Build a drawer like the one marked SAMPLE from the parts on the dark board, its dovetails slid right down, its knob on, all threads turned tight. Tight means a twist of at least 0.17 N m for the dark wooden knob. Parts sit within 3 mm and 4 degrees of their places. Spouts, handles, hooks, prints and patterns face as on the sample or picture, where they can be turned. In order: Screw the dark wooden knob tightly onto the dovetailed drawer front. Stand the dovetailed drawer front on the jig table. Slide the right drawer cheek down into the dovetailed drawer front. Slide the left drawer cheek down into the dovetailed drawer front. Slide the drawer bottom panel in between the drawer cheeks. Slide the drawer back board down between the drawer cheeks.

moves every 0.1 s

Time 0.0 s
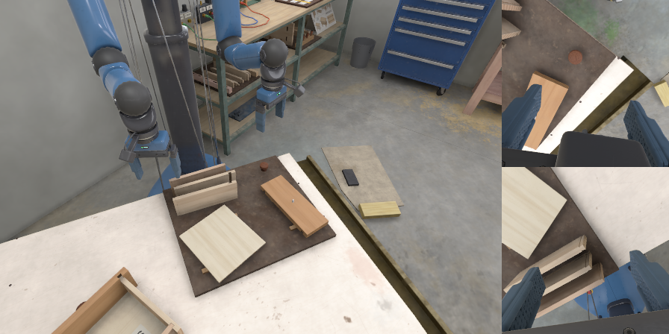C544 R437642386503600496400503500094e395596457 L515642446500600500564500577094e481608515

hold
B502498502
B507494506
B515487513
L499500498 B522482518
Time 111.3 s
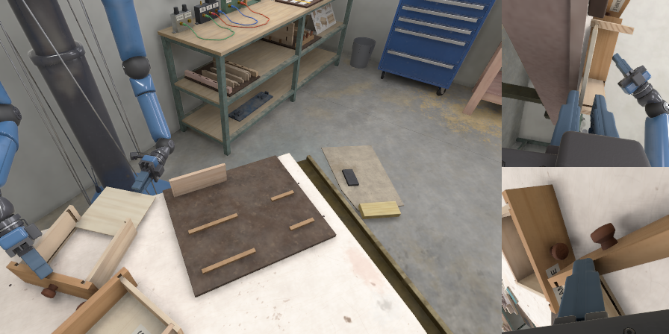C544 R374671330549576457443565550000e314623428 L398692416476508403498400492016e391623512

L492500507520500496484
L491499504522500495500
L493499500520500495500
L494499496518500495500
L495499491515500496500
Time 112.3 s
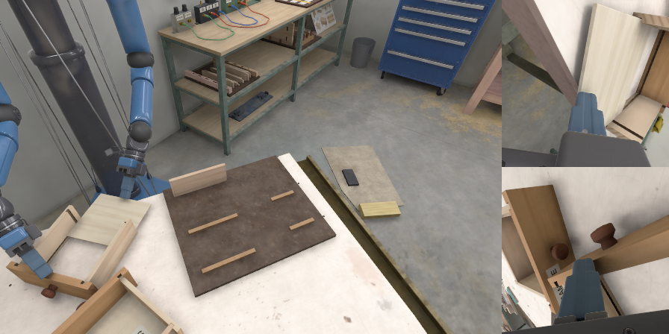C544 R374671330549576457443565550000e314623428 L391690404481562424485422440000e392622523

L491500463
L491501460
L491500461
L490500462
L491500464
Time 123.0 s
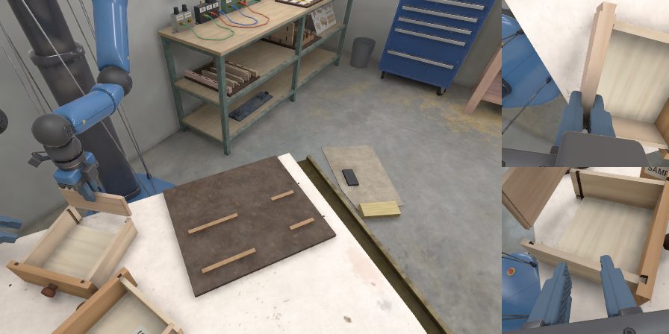C544 R347662355574564520527499404034e307622423 L387656378500600500478500402011e393611458

L483495490499505500500
L492498496
hold
hold
L501499500
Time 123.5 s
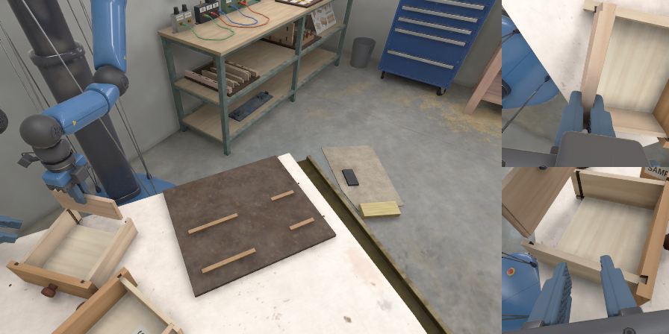C544 R347662355574564520527499404034e307622423 L384656377500600499475499403011e391609456

R500500501500499500466
R501504506
R502511513500498500500
R503521524501495500500
R504528532500493500500
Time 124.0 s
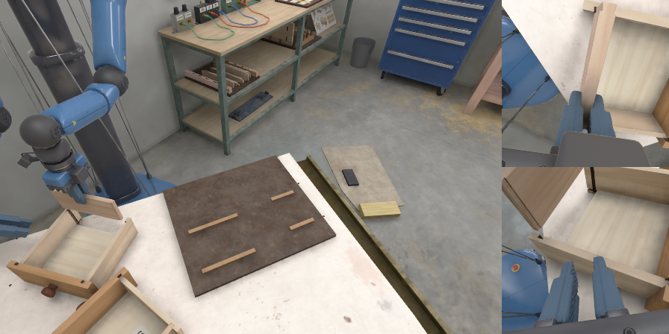C544 R348669363573564525533500406012e308622426 L384655377500600500475500403011e391609455

R504533537500492500500
R504534539500492501500
R506529533500493501500
R508522525500495500500
R510513513500497500500 L500501500
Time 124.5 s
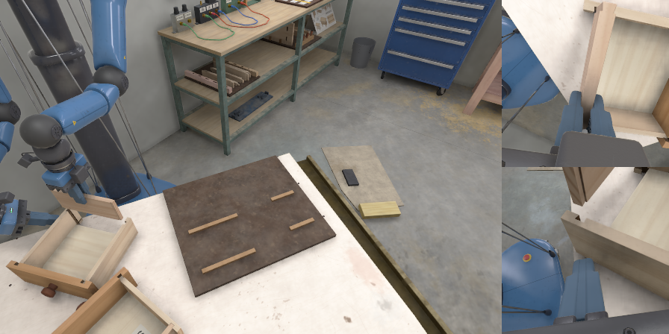C544 R351685380569564534544500410000e308623436 L384655377500600499475500403011e391609456

R511505504 L500503500501500500500
R510501499 L500505501
R506500498 L501506500
R503500499 L501507500
L500507500
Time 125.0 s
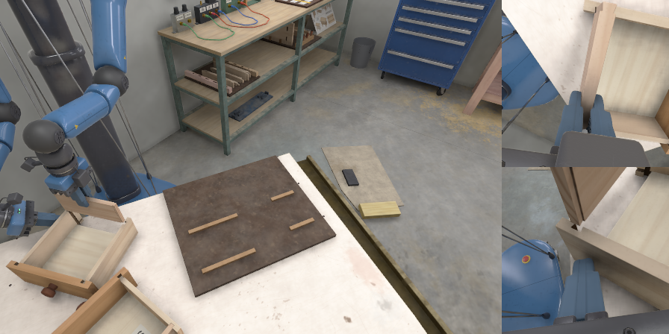C544 R355686380568564534545500411000e309623436 L384659377500600500475500403011e391609455

R500499500 L500507501
L500506501
L500504500
L500503500
R501500500
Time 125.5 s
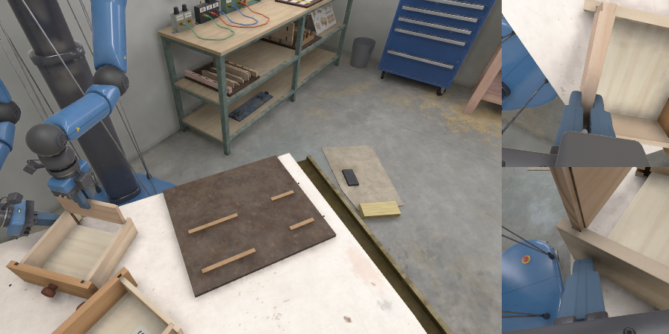C544 R355685380568564534545500410000e309623436 L384661377500600500475500403011e391609456

R502500499
R503500499
R504500499 L500502500
R503500499 L500505500
L500509500
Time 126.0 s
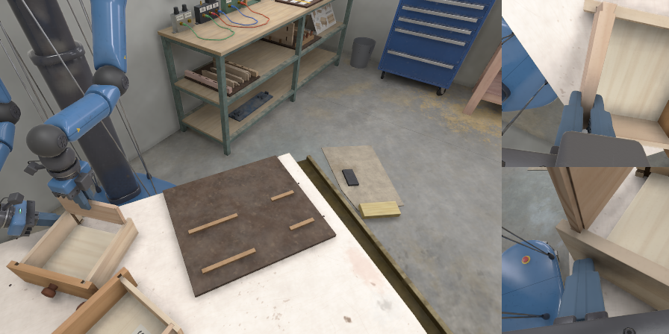C544 R356685380568564534545500411000e309623435 L384662376500600500475500403011e391609456

R499500500 L500511501500500501500
R495500501 L499512501
R490500502
R487500502
R489501502
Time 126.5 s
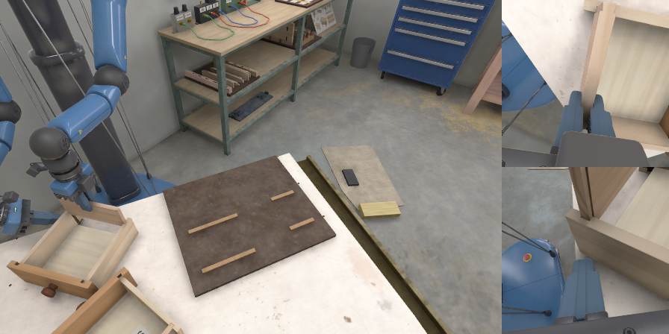C544 R351685381568564534545500410000e308623437 L384664377500600500475500403011e391609456

R492501502
R496500501
hold
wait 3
R501500498
hold
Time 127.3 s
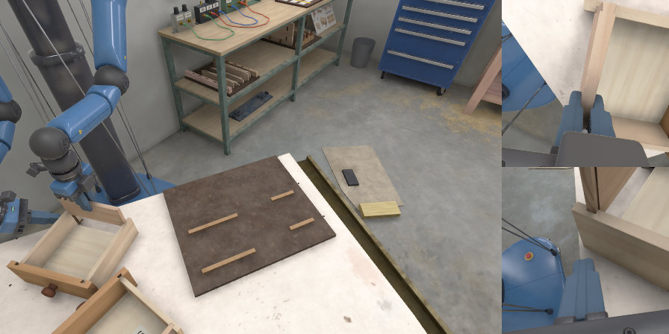C544 R350685381568564534545500410000e308624437 L384664377500600500475500403011e391609456

hold
hold
R498497494500501501534
R495492487500502502500
R491484477500505503500
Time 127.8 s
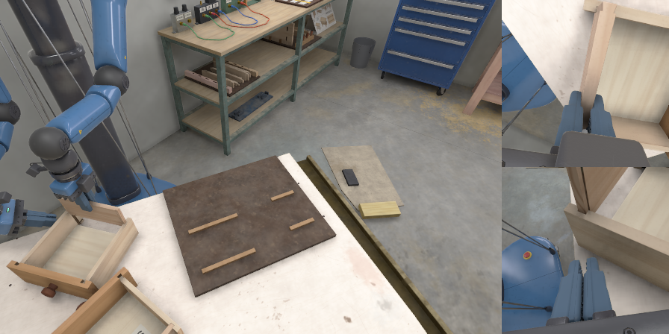C544 R349683378568566532542501409013e308623436 L384664377500600500475500403011e391609456

R489478467500507505500
R489475461500509506500
R491476459500511506500
R495477457500513506500
R501478455499515506500
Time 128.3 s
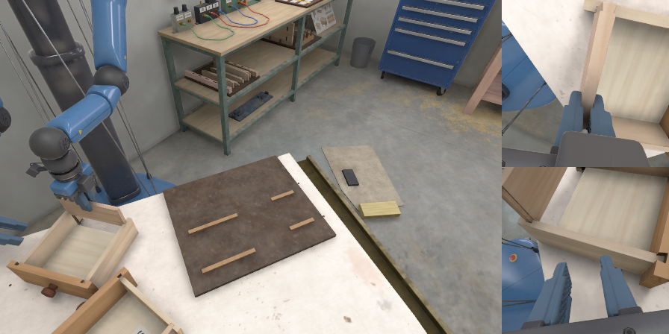C544 R344669356566573518522504403034e308622426 L384664377500600500475500403011e391609456

R509481455499517506500
R517486457499518505500
R526493462498519503500
R534500468497519501500
R539507477498517500500
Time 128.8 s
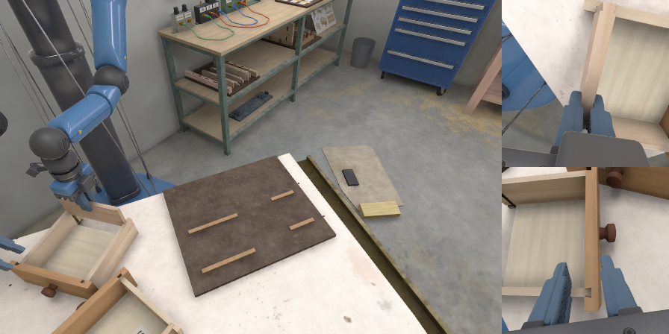C544 R357664335563578493488502401034e310621418 L384664377500600500475500403011e391609456

R538513486498514499500
R531517492498509499500
R524519495499505500500
R518519496
R514518497
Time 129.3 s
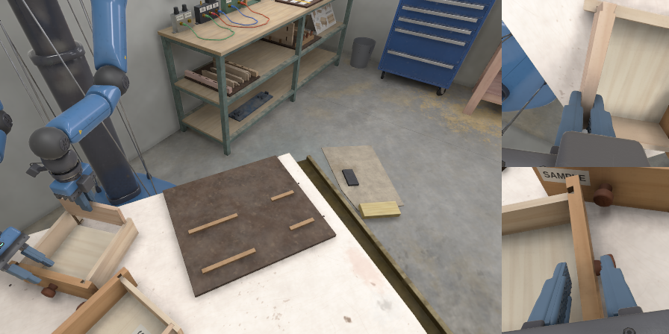C544 R372674331562577485476500403034e314620417 L384664377500600500475500403011e391609456

R510513497
R506508497
R503504499
R501502500500500499466
hold
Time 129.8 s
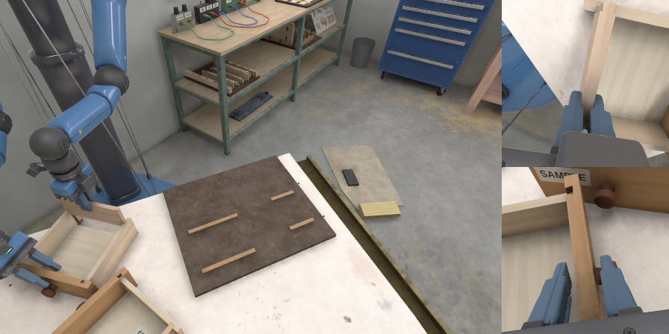C544 R374676331563576484476500403034e315620416 L384664377500600500475500403011e391609456

hold
hold
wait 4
L500509500
L500512500
L500517500
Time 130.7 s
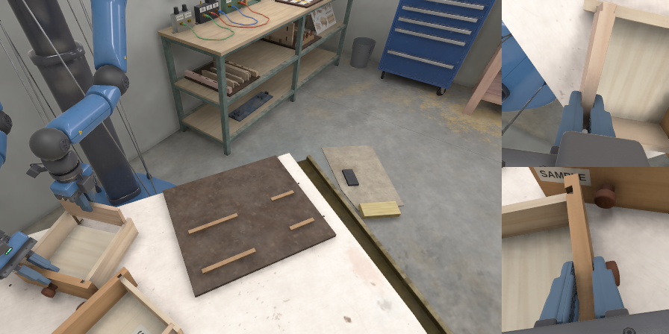C544 R374676331563576484476500403020e315620416 L384664377500600501475500403011e391609455

L500521500
L500523500
L500522500
L500522500
L500522500
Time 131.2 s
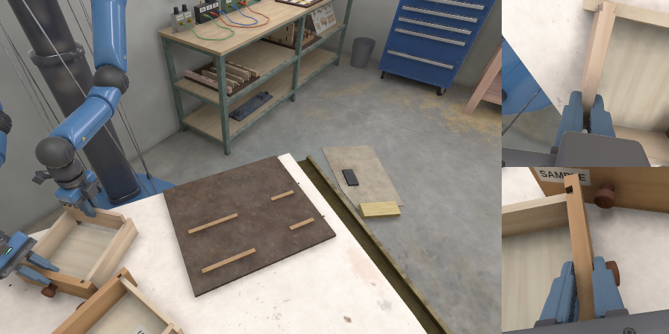C544 R374676331563576484476500403020e315620416 L384671377500600500475500403011e391609456

L500519500
L500515500
L500513500
hold
hold
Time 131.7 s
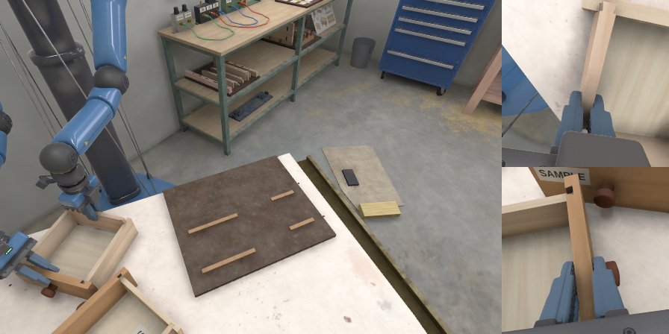C544 R374677331562577484475500403020e315620416 L384675376500600500475500403011e391609455

hold
L500508501
L500511500
L500516500
R501501499 L501519501
L501521501
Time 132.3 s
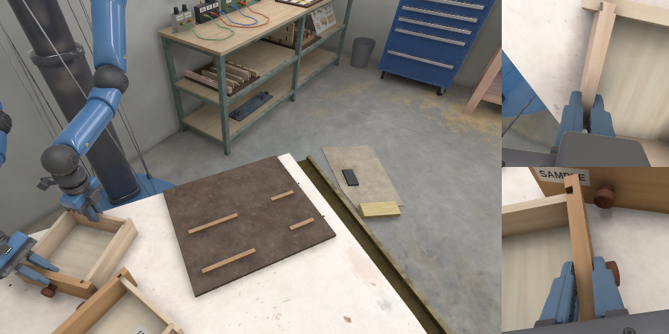C544 R374676331563576484475500403020e315620416 L384677376500600500475500403011e391609455

R500501497 L501520502
R500501495 L501516504
R499501493 L502512506
R499501492 L502511508
R498501492 L502511509
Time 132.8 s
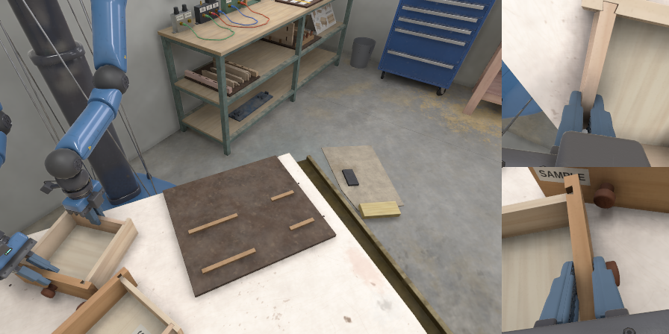C544 R374677331563577485476501403020e316620415 L384680376499600499475499403011e391609455

R498501492
hold
hold
R500500495 L501505505
R501500498500500500524 L501501502501500500533
R501500499 L500500501
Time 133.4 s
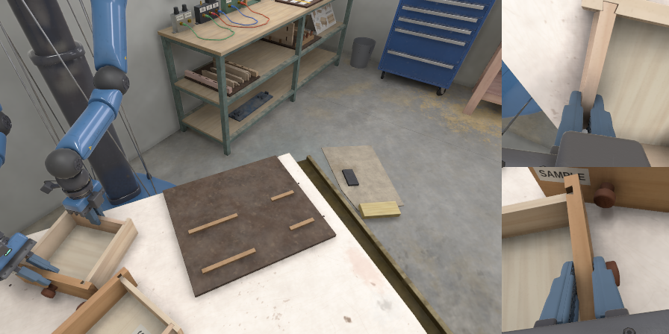C544 R374677330563577486476501403020e316620415 L384680376499600499475499403011e391610456

L500500501
hold
hold
L500499500
hold
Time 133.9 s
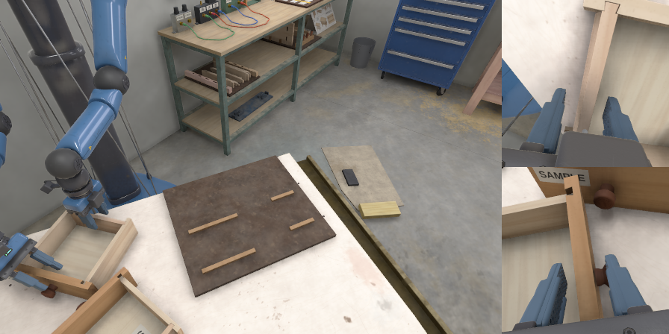C544 R374677330563577485476501403044e316620415 L384680377499600499475499403044e391609456

hold
R499499500 L500499500
R497495501 L500495500
R493489502 L500489500
R486480504 L500480500
R481473505 L500473500
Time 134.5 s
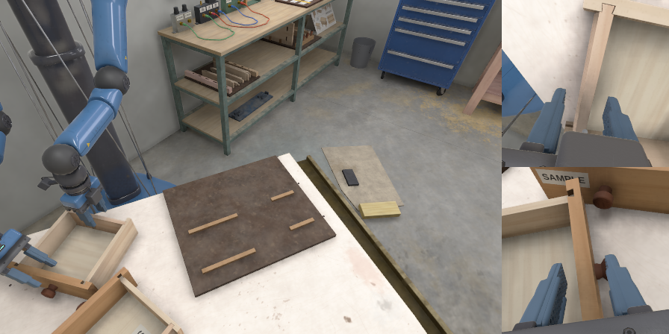C544 R371672331563577485476501403044e314620417 L385675376499600499475499403044e391610456

R480469505 L500469501
R481470505 L500470501
R485477503 L500478500
R491486502 L500487500
R496494501 L500494500
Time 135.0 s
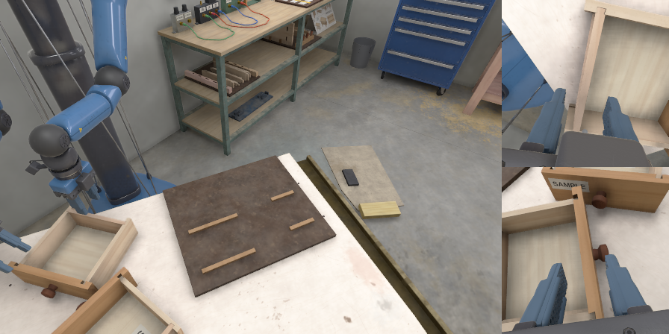C544 R362658333563576485476501403044e312621420 L384662377499600499475499403044e391610456

hold
hold
hold
L500499500
hold
R500499501
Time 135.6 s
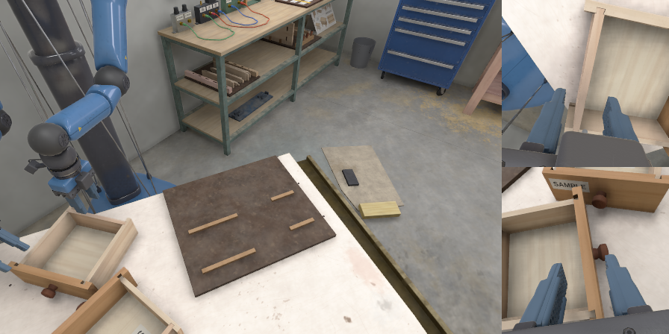C544 R362658333563577485476501403044e312621420 L385661377499600500475499403044e391610456

hold
hold
hold
hold
hold
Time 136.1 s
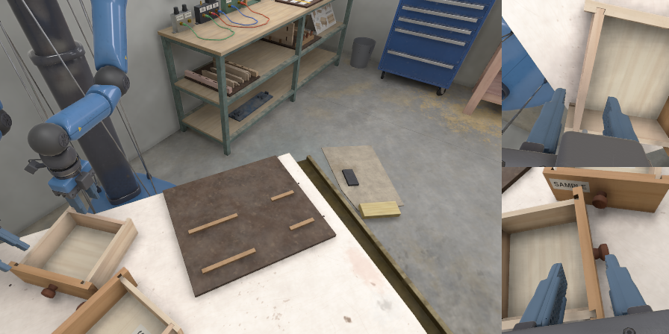C544 R362658333563577485476501403044e312621420 L385661377499600500475499403044e391610456

hold
hold
hold
hold
hold
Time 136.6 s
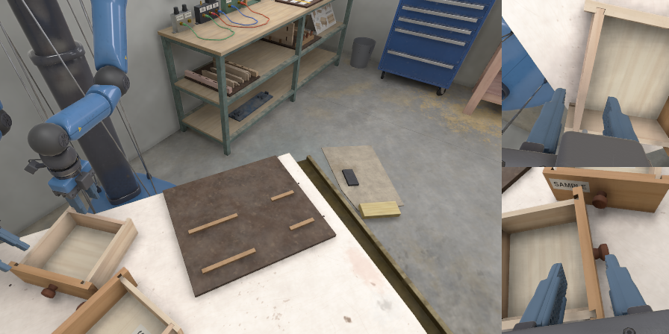C544 R362658333563577485476501403044e312621420 L385661377499600500475499403044e391610456

done
